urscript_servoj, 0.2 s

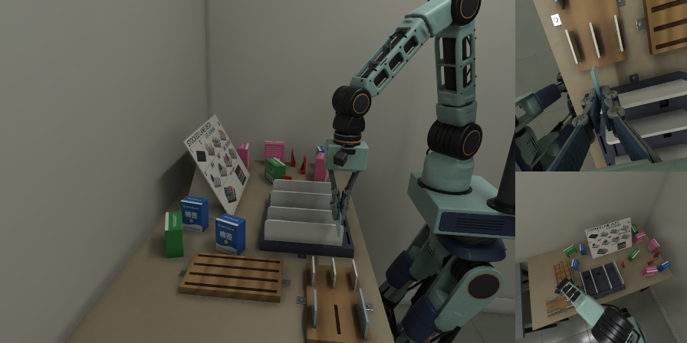R joints -35 13 -2 120 1 46 122, 359 219 148, 0 1 -100, 100 1 0, 4. Torso joints 392. Base. Camera 477 1084 570, 10 -93 -35, -99 -11 2
servoj([-0.6092, 0.2272, -0.0322, 2.0987, 0.0226, 0.8068, 2.1273])
rq_move(248)
set_torso([0.392])
set_base([0.000, 0.000, 0.0000])

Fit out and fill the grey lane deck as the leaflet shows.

servoj([-0.5263, 0.1380, -0.0740, 2.1699, 0.0182, 0.8355, 2.0053])
rq_move(255)
